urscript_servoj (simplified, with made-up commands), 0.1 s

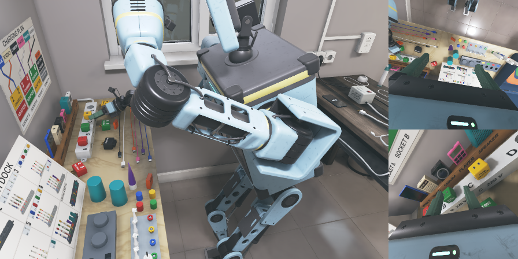R joints 29 28 8 96 -146 40 24, 610 -448 890, 92 0 -39, -20 -85 -48, 49. L joints 134 3 -66 85 -67 115 -87, 365 -35 1264, 0 0 -100, 0 100 0, 110. Torso joints 454. Base. Camera 393 699 1580, -20 -79 -58, -97 23 2
right: servoj([0.5046, 0.4834, 0.1403, 1.6693, -2.5486, 0.6989, 0.4259])
right: rq_move(142)
left: servoj([2.3347, 0.0471, -1.1580, 1.4886, -1.1672, 1.9992, -1.5263])
left: rq_move(0)
set_torso([0.454])
set_base([0.000, 0.000, 0.0000])

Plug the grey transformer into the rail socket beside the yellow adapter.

right: servoj([0.5174, 0.4481, 0.2587, 1.6757, -2.4918, 0.8547, 0.7151])
left: servoj([2.3375, 0.0462, -1.1568, 1.4877, -1.1663, 2.0004, -1.5254])
set_base([0.000, 0.000, 0.0001])
